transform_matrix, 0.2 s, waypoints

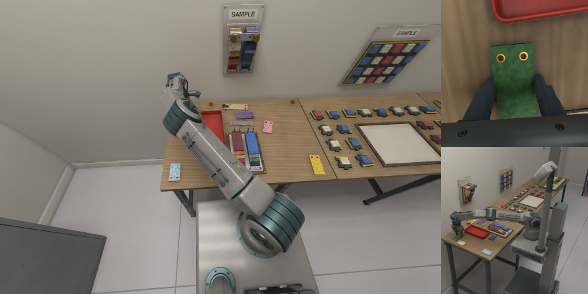R 689 269 14, -1 -10 -99, -100 6 0, 47. Base. Head -5 56. Camera -6 144 695, 56 -5 -83, -9 -100 0
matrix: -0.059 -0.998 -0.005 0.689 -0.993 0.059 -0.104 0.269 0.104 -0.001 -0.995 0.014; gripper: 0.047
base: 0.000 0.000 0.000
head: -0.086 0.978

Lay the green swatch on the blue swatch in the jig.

matrix: -0.058 -0.998 -0.005 0.689 -0.993 0.059 -0.104 0.268 0.104 -0.001 -0.995 0.032; gripper: 0.037
